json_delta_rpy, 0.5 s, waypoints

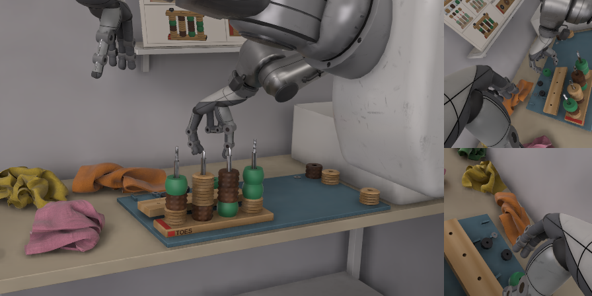R 700 7 925, -1 0 -100, 88 48 -1, 55, tips 13 15 134, 25 86 136, 7 86 136, -11 44 71. L 570 263 1130, 0 0 -100, -77 64 0, 104, tips 9 10 133, 25 -112 135, 6 -113 135, -11 -113 131. Base. Camera -527 632 1288, 86 -45 -25, -46 -89 3

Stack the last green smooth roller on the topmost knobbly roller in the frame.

{"right": {"position": {"x": 54.9, "y": -36.7, "z": -59.8}, "rotation": {"roll": 0.3, "pitch": 0.1, "yaw": 11.6}, "thumb": {"thumb_x": 0.3, "thumb_y": -0.2, "thumb_z": 0.0}, "index": {"index_x": -0.1, "index_y": 0.2, "index_z": 0.0}, "middle": {"middle_x": 0.0, "middle_y": 0.1, "middle_z": 0.0}, "ring": {"ring_x": 0.0, "ring_y": 0.1, "ring_z": 0.4}}, "left": {"position": {"x": 0.0, "y": 0.0, "z": 0.1}}, "base": {"forward": -0.1, "left": 0.0, "turn_left": 0.0}}
